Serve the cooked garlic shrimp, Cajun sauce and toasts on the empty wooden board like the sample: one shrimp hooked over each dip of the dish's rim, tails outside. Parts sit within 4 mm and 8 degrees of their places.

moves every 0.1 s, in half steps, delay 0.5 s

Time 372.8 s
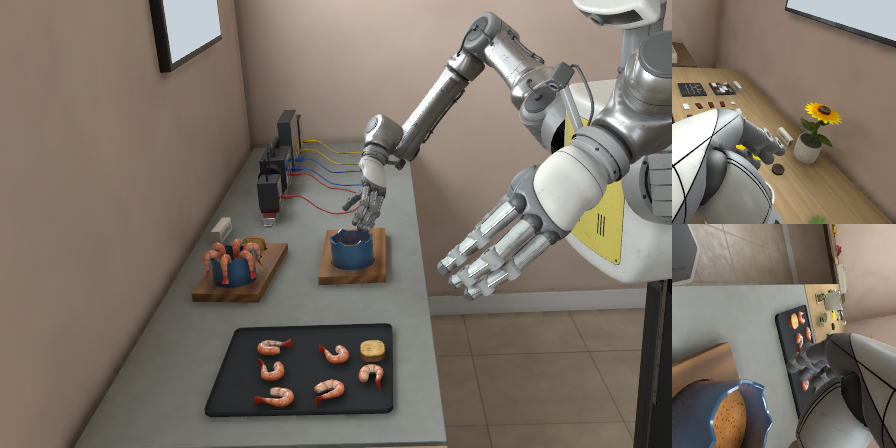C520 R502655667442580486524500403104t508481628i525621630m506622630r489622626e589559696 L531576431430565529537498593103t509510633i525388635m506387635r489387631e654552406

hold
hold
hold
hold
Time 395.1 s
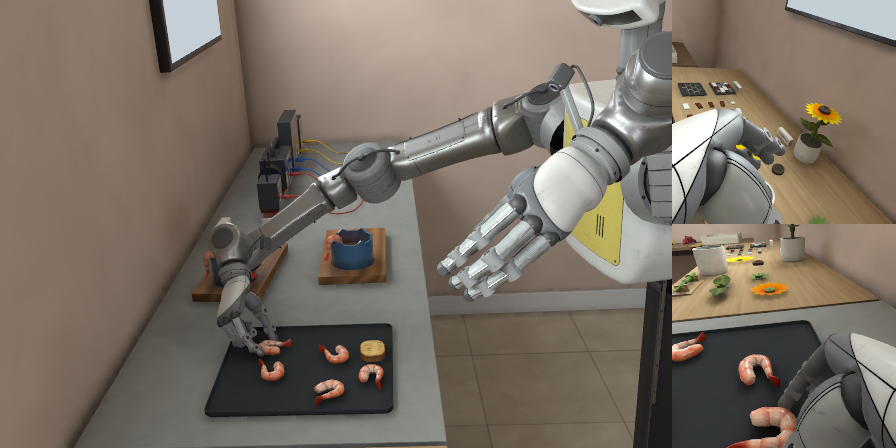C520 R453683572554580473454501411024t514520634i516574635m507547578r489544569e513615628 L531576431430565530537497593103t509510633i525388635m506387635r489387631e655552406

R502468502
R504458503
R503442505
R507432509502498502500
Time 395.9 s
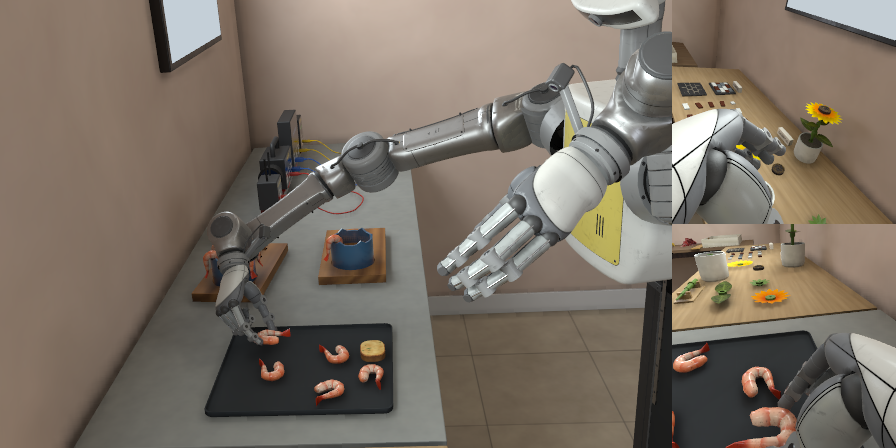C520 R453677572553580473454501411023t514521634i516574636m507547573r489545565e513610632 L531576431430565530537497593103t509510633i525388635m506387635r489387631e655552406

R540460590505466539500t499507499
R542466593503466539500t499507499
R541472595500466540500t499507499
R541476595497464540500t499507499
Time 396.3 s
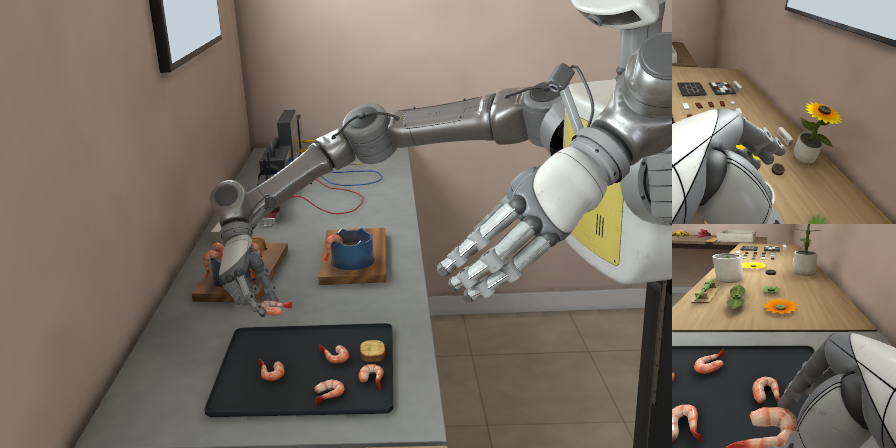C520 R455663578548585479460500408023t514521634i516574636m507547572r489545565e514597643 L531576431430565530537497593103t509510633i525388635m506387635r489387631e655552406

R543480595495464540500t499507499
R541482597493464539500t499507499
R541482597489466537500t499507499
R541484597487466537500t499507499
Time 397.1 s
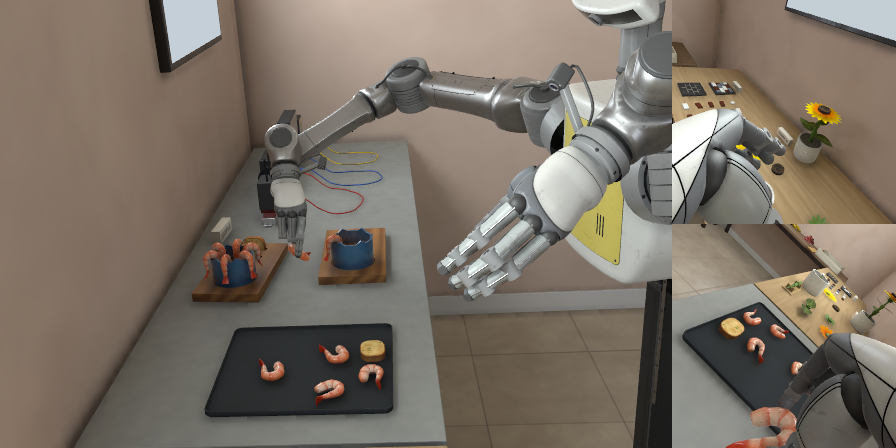C520 R471650619492599490516492402023t514521634i516574636m507548572r489545565e540579678 L531576431430565530537497593103t509510633i525388635m506387635r489387631e655552406

R534496591478468529500t498507499
R536498594474468529500t498507499
R534502593472468526500t498507499e502530502
R532506589472468524500t498507499e484540496
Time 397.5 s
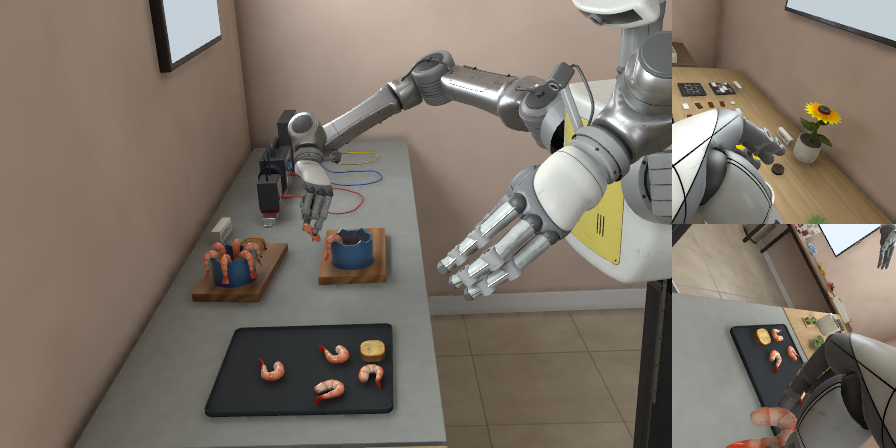C520 R478647639471592473542487410023t514521634i516574636m507548572r489545565e556578689 L531576431430565530537497593103t509510633i525388635m506387635r489387631e655552406

R526514576477472519500t498507499e471554490
R520520557482478514500t498507499e468558485
R513524536487486508500t498507499e470550484
R507528519493492505500t498507499
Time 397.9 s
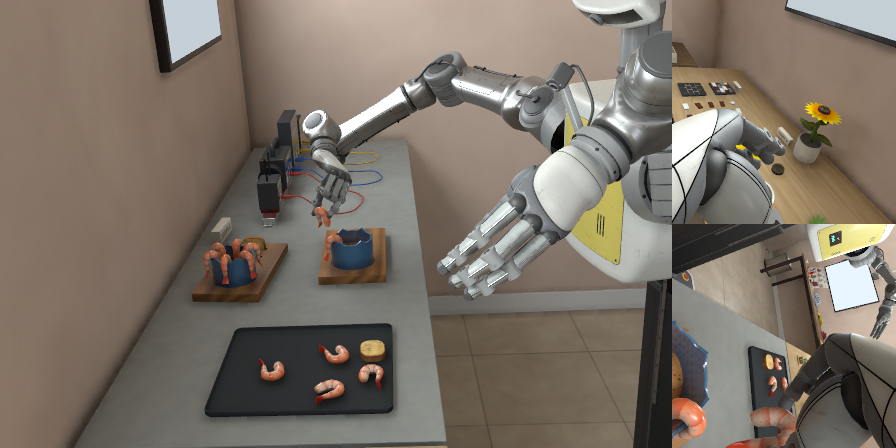C520 R484645656461579452563485424023t514521634i516574636m507548572r489545565e564580693 L531576431430565530537497593103t509510633i525388635m506387635r489387631e655552406

R505534507498494502500t498507499
R504532501t498507499
R502518498t498507499
R501504496t498507499
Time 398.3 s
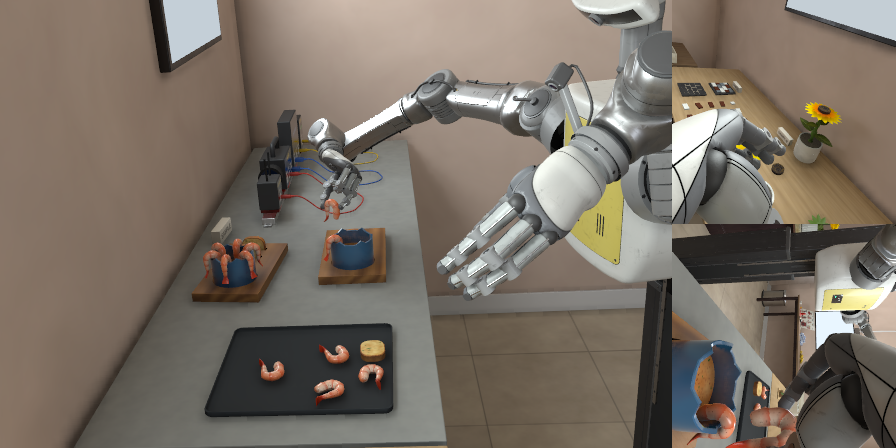C520 R490647673462560430580483443023t514521634i516574636m507548572r489545565e561590692 L530576431430565530537498593103t509510633i525388635m506387635r489387631e655552406

Rt498507499
R502498498t498507499
R502500498t498507499
R502516498t498507499
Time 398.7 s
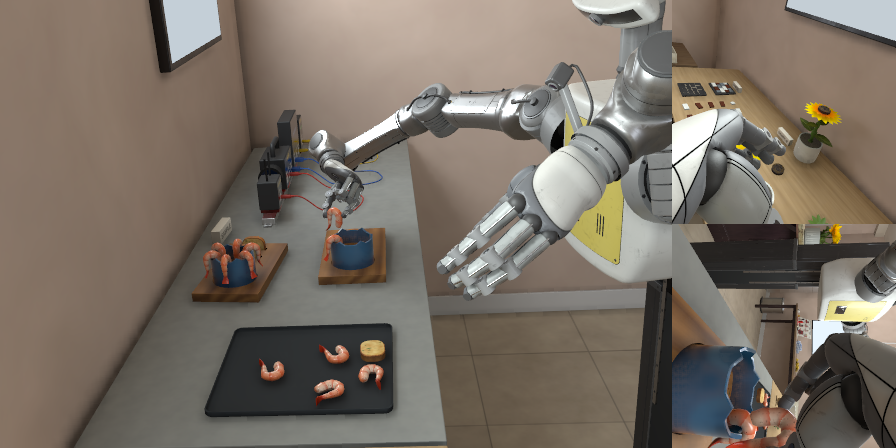C520 R491654675464558427582483446023t514521634i516574636m507548572r489545565e557597689 L531576431430565530537498593103t509510633i525388635m506387635r489387631e655552406

R503534496500500502500t498507499
R503538496t498507499
R502534498t498507499
R502526498t498507499
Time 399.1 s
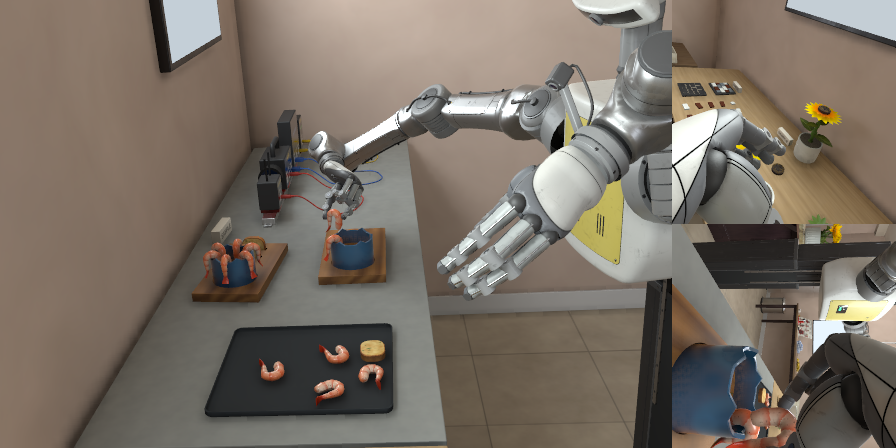C520 R491655675464558427582483446023t514521634i516574636m507548572r489545565e557598689 L531576431430565530537498593103t509510633i525388635m506387635r489387631e655552406

R502518498t498507499
R502512498t498507499
R502510498t498505499i501495499
Rt499502500i500498500
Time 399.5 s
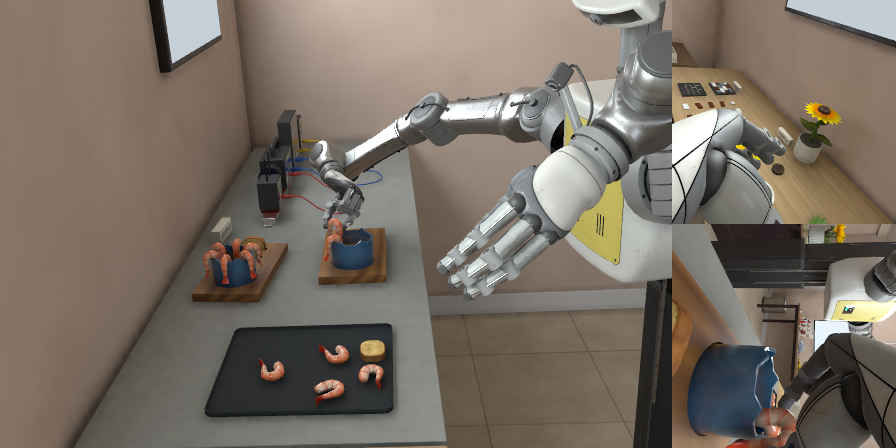C520 R491661675463558427582484446023t514521634i516574636m507548572r489545565e556602687 L531576431430565529537498593103t509510633i525388635m506387635r489387631e655552406

R502500500t500499500i500501500
hold
Rt500499500i500501500
Rt500499500i500501500
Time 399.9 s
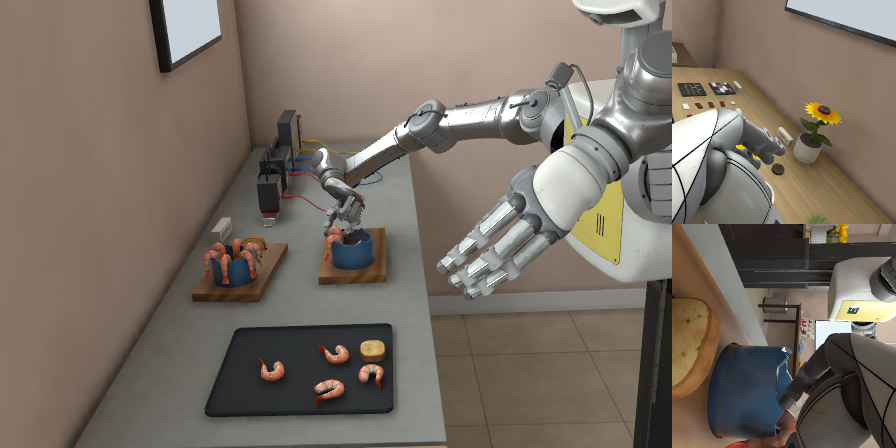C520 R491666674464558427582484446023t514521634i516574636m507548572r489545565e554606686 L531576431430565530537498593103t509510633i525388635m506387635r489387631e655552406

Rt500497500i500503500
Rt499495500i500508500m500500502r500499502
Rt499493500i500511500r500499504
Ri500509500m500499506r500499505
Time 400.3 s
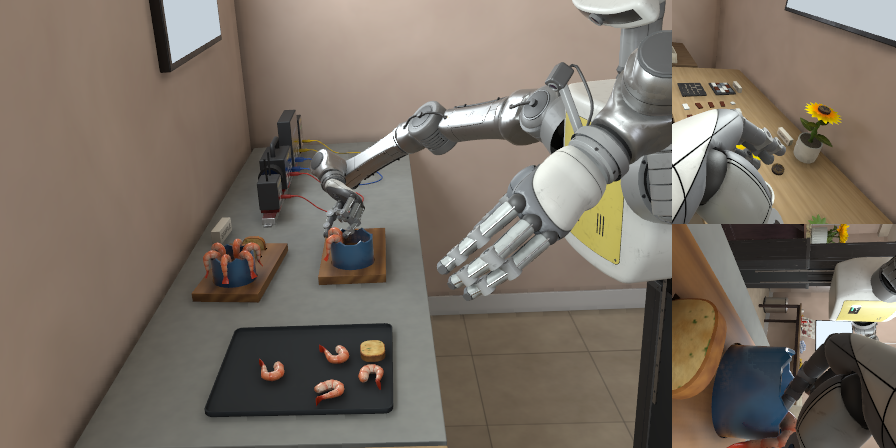C520 R491666675463558427582484446026t513520634i516575636m507548573r489545565e554607685 L531576431430565529537498593103t509510633i525388635m506387635r489387631e655552406

Rt500498500r500500504
Rt500501500m500500505r500500503
hold
hold
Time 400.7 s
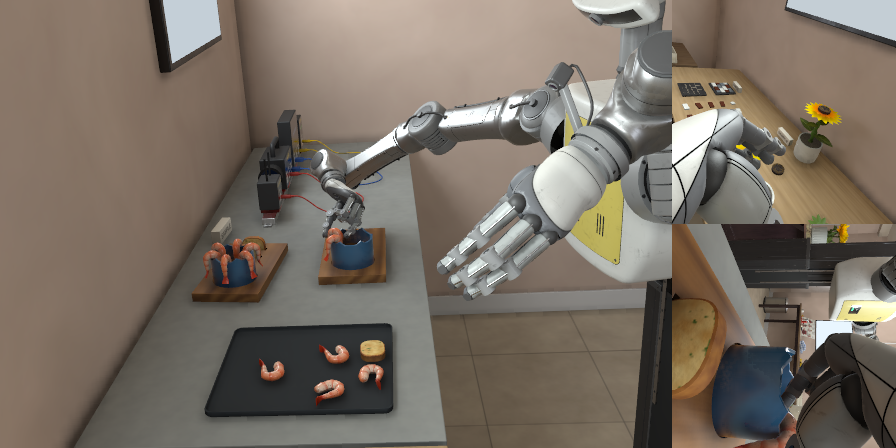C520 R491666675463558427582484446032t513516634i516580636m507548574r489544566e554607685 L531576431430565529537498593103t509510633i525388635m506387635r489387631e655552406

hold
hold
hold
R503498496
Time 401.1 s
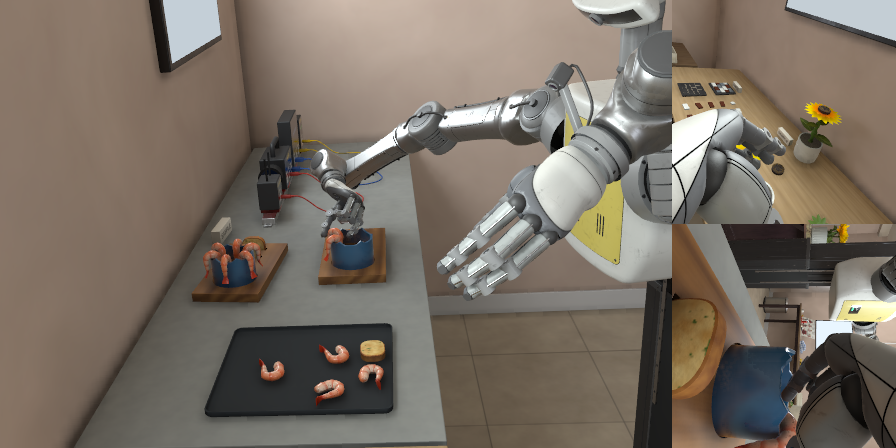C520 R491666675463558427582484446038t512513634i516587636m507547579r489544571e554607685 L531576431430565529537498593103t509510633i525388635m506387635r489387631e655552406

hold
hold
R502496498
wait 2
R500490500
R498482502
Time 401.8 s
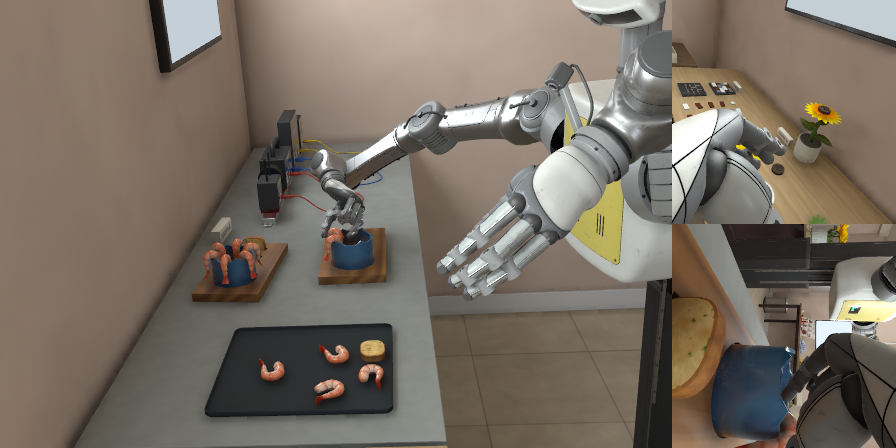C520 R491666674463558427582484446037t512514634i516587636m507547580r489544571e554607685 L531576431430565530537498593103t509510633i525388635m506387635r489387631e655552406

R500468500
R502458498
R503452494
R503452490i500501500
R505462476500498500500
R506474458502498502500
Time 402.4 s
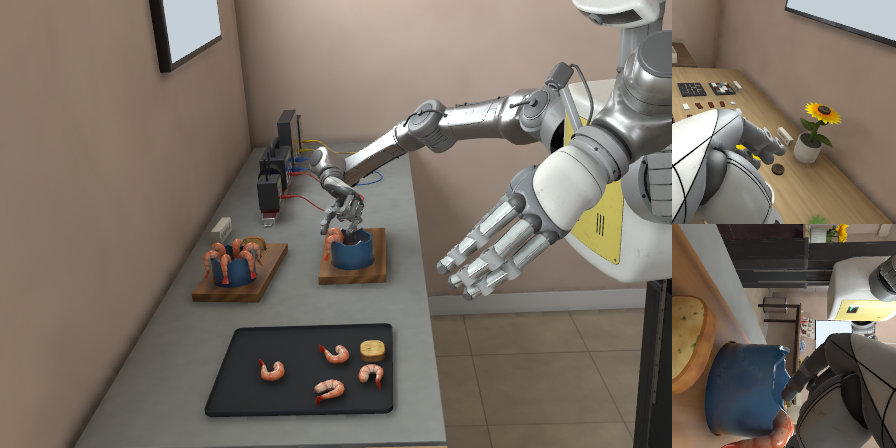C520 R490664674464558427582484446037t512514634i516587636m507547580r489544571e554606686 L531576431430565529537498593103t509510633i525388635m506387635r489387631e655552406

R509480437506498503500
R514484415512500504500
R517488393519504507500e536434517 Le496500499
R519492379525508508500e535432513
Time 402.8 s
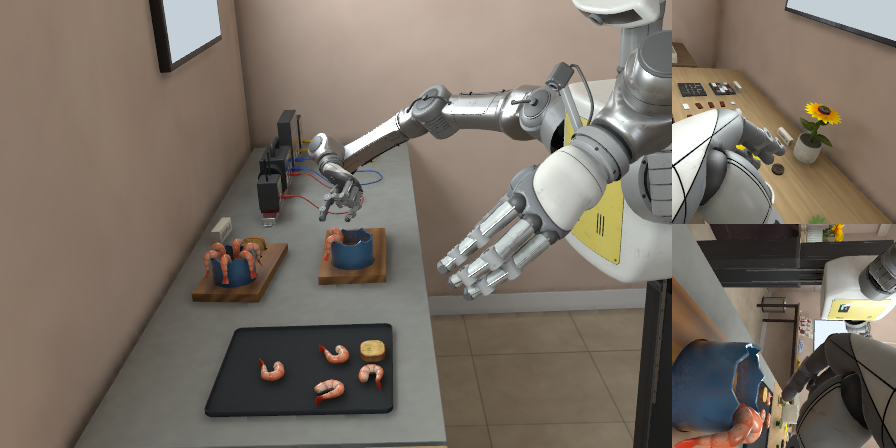C520 R490654673463558427582484446037t512514634i516587636m507547580r489544571e557598689 L531576431430565529537498593103t509510633i525388635m506387635r489387631e655552406

R520494371529510508500
R520500370531510506500
R518502369527508506500
R516504369522504505500
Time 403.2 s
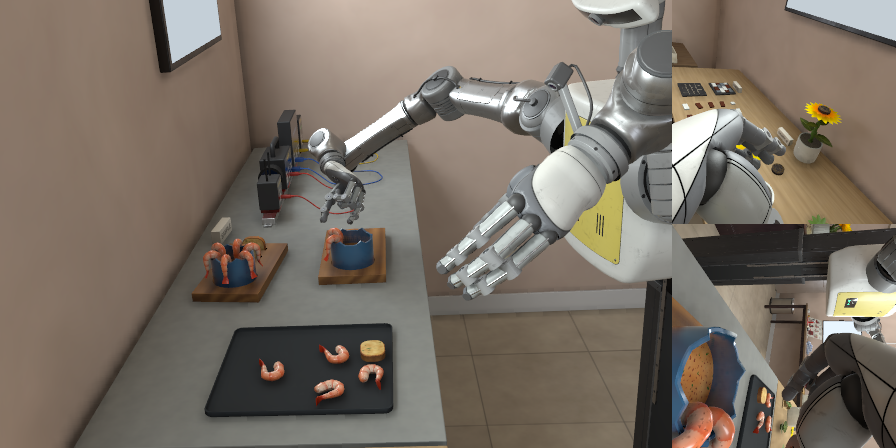C520 R492652658463563432583490445038t512514634i516588636m507547580r489544571e563588693 L530576431430565529537498593103t509510633i525388635m506387635r489387631e655552406

R516508371514498502500
R516512373506492501500
R513514375494484499500
R513516375484476496500e421554459
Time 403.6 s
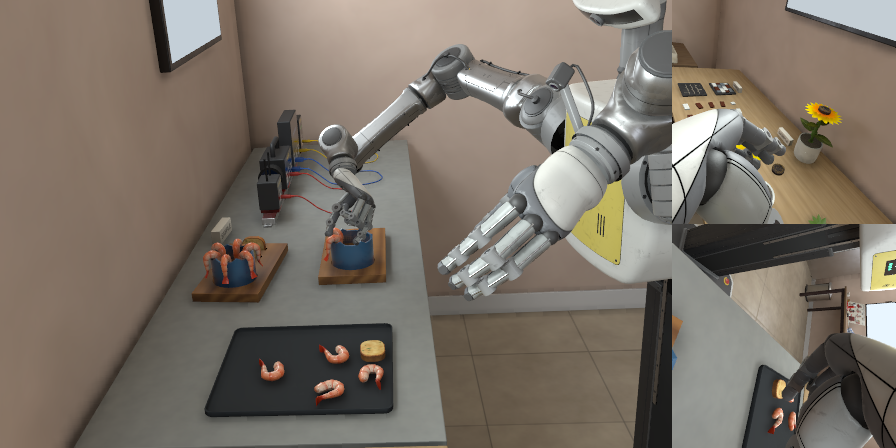C520 R495652631455574450579507439038t512514634i516588636m507547580r489544571e569576695 L531576431430565529537498593103t509510633i525388635m506387635r489387631e654552406

R513520379476472495500
R512522381472468496500
R514524383470468496500
R512528383470470496500
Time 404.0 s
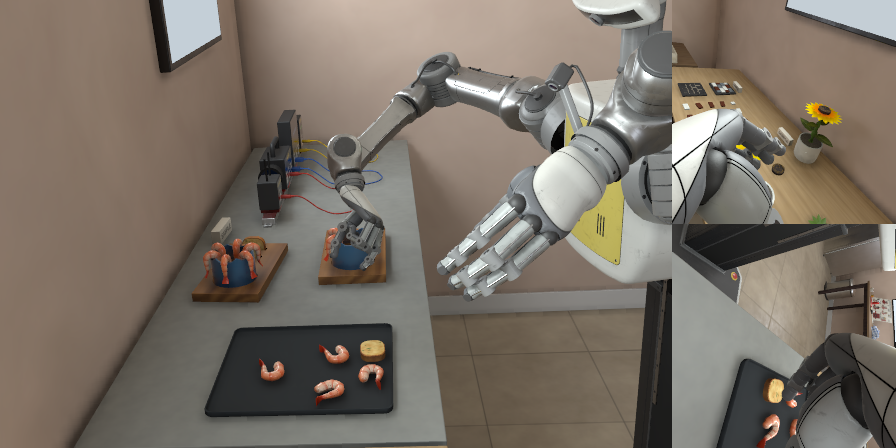C520 R498655603455577456580514442038t512514634i516588636m507547580r489544571e560580691 L531576431430565529537498593103t509510633i525388635m506387635r489387631e654552406

R512534387474474498500
R511540392480478501500
R510546417490486503500
R508550445496492501500
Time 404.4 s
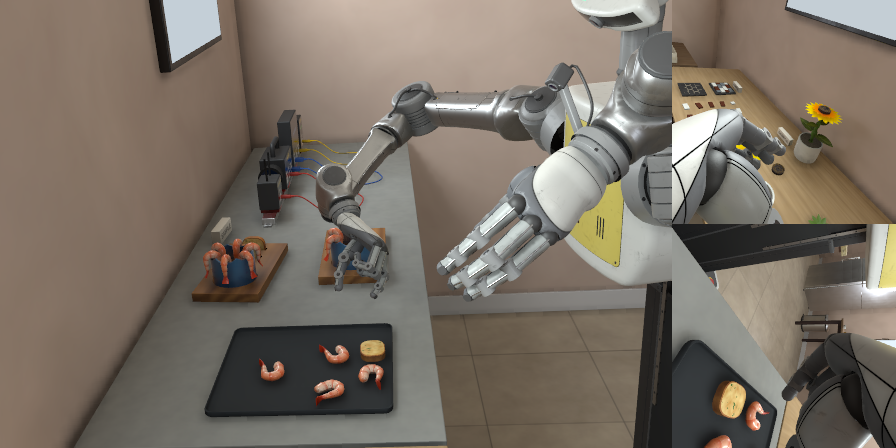C520 R501659575470569434592502460038t512514634i516588636m507547580r489544571e544594681 L531576431430565530537497593103t509510633i525388635m506387635r489387631e654552406

R506546473
R505536493
R502520502
R502506502
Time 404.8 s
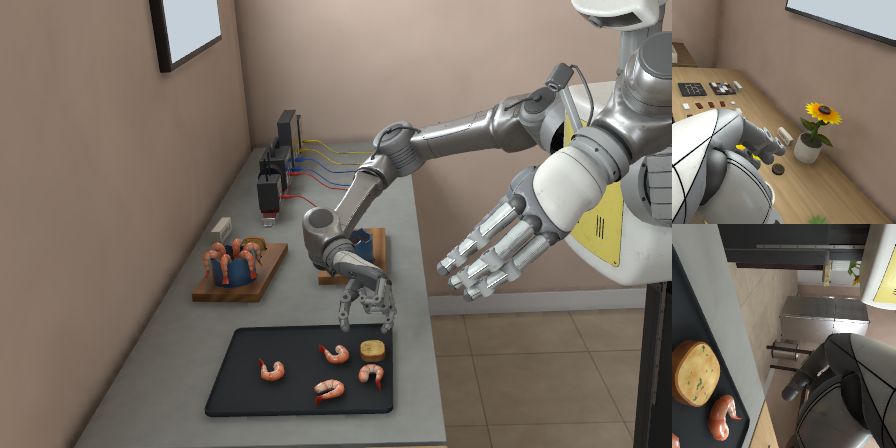C520 R503665553484558420597495477038t512514634i516588636m507547580r489544571e531613664 L531576431430565529537497593103t509510633i525388635m506387635r489387631e655552406

hold
hold
hold
hold
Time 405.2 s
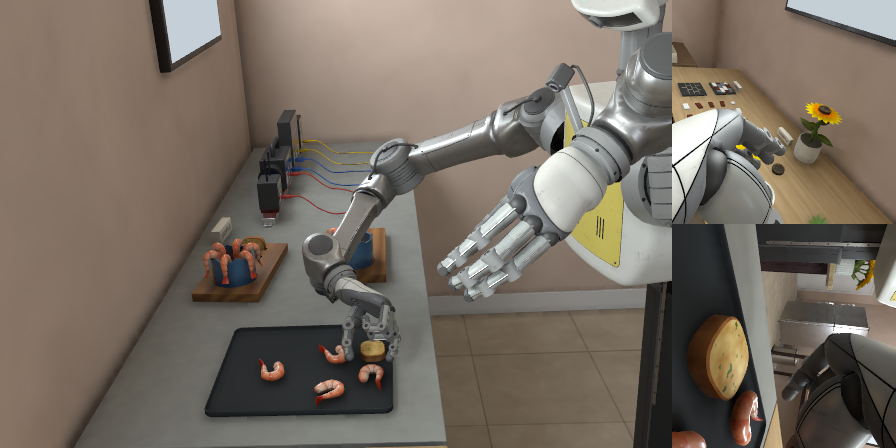C520 R504675544487556418598495481038t512514634i516588636m507547580r489544571e529621657 L531576431430565530537497593103t509510633i525388635m506387635r489387631e655552406

R501498504
hold
R501498504
hold
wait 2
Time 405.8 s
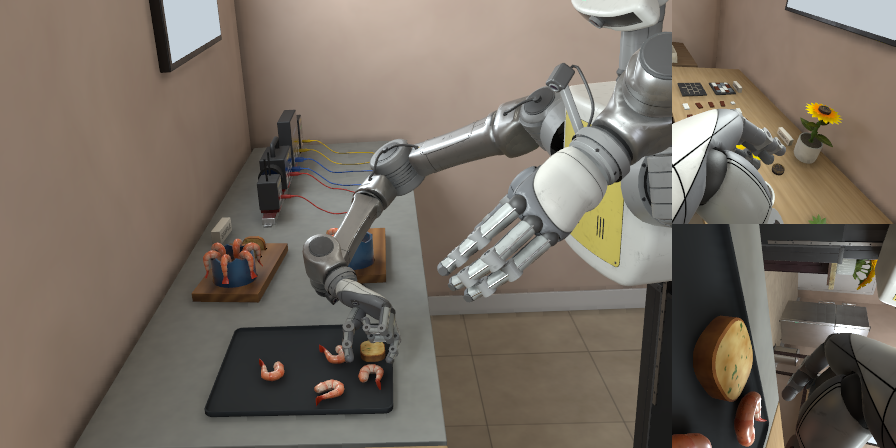C520 R504676545486556418598496481038t512514634i516588636m507547580r489544571e529621657 L531576431430565530537497593103t509510633i525388635m506387635r489387631e655552406

R500510500
R500520500500500502500
R502524500
R500520502
R492514503
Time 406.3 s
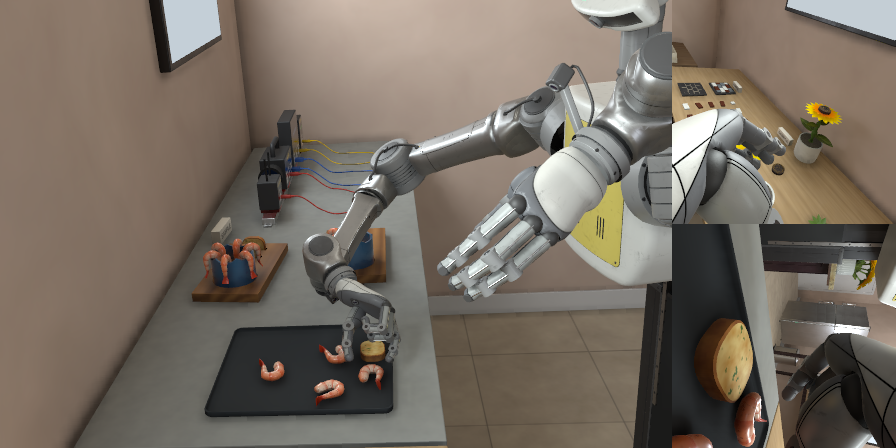C520 R504676545486556418598496481038t512514634i516588636m507547580r489544571e529621657 L531576431430565530537497593103t509510633i525388635m506387635r489387631e655552406

R485506504
R487504504
R494504503
R498506502
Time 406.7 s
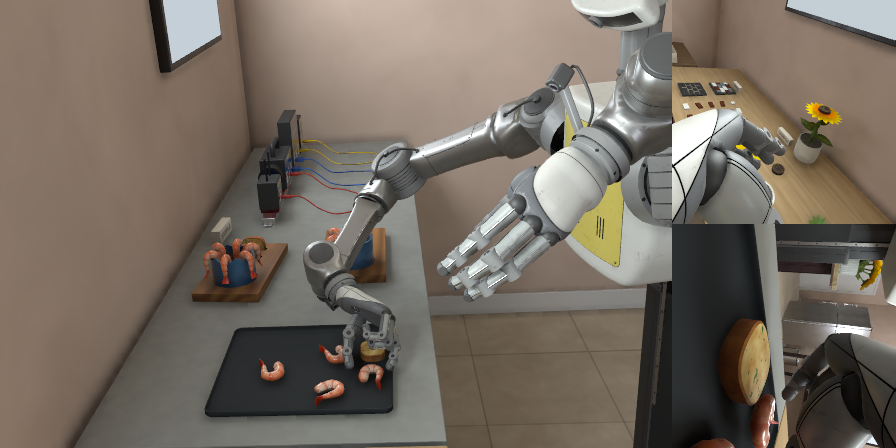C520 R504681545486556418598496481038t512514634i516588636m507547580r489544571e529623656 L531576431430565530537497593103t509510633i525388635m506387635r489387631e655552406

R500508502
Ri501499499
hold
Ri500499500
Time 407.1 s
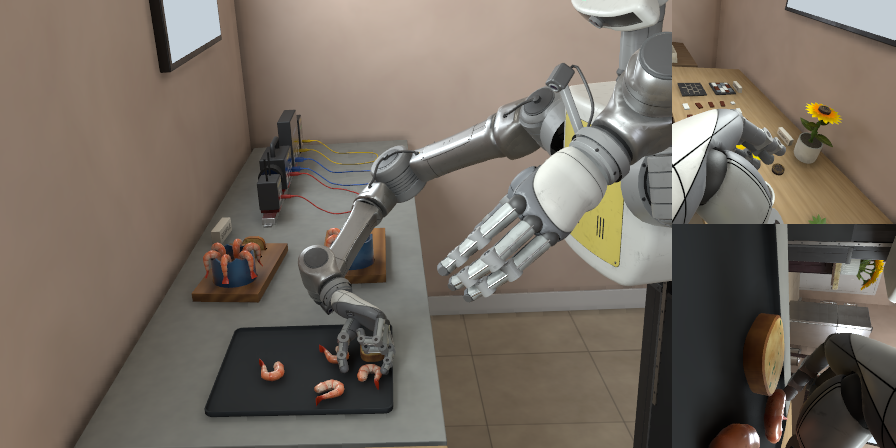C520 R501682545486556418598496481038t512514634i516588636m507547580r489544571e529625654 L531576431430565530537497593103t509510633i525388635m506387635r489387631e655552406

Rt501502499i500496500
Ri500495500
Rt500502500i500495500
Rt501502500i500495500
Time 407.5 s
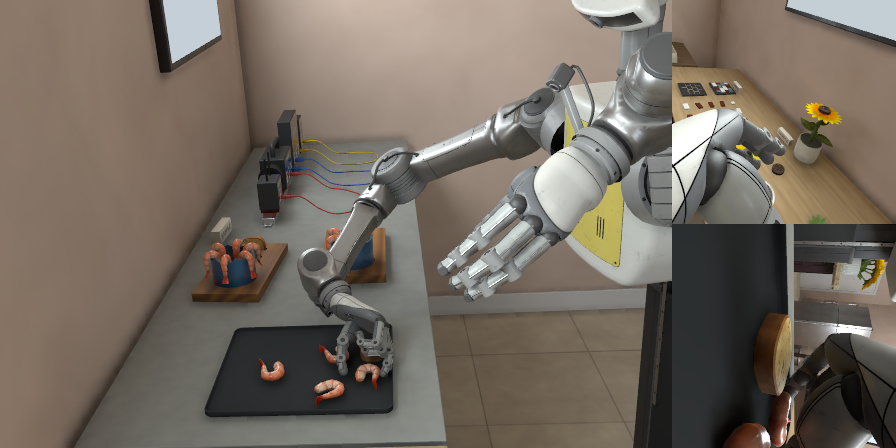C520 R501684545486556418598496481038t512514634i516588636m507547580r489544571e529626654 L531576431430565530537497593103t509510633i525388635m506387635r489387631e655552406

Ri500496500
Rt501503500i500495500
Rt501503500i500496500
Rt501503500i500496500
